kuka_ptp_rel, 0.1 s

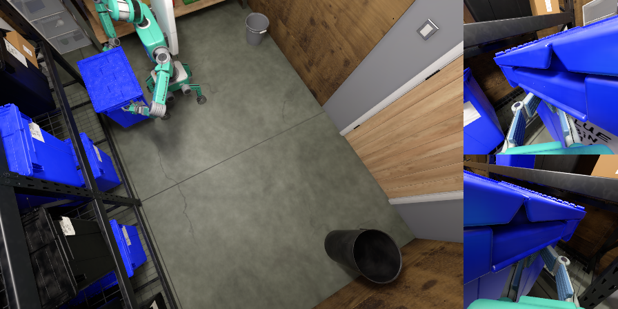R joints 92 54 28 113 101 -57 -28, 492 -260 556, 76 64 -7, 65 -76 8, 0. L joints 84 60 40 113 97 -50 -31, 491 262 554, 77 -64 -7, -64 -76 -8, 0. Torso joints 20. Base. Camera 140 1456 2130, -17 -24 -96, -88 47 4

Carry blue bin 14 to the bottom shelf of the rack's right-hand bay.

R: PTP_REL {A1 0.01, A2 0.00, A3 0.01, A4 0.03, A5 0.04, A6 0.02, A7 -0.06}
L: PTP_REL {A1 -0.01, A2 0.01, A3 -0.01, A4 -0.02, A5 -0.05, A6 -0.02, A7 0.05}
SET_base({forward 26.8, left -5.6, turn_left 0.02})
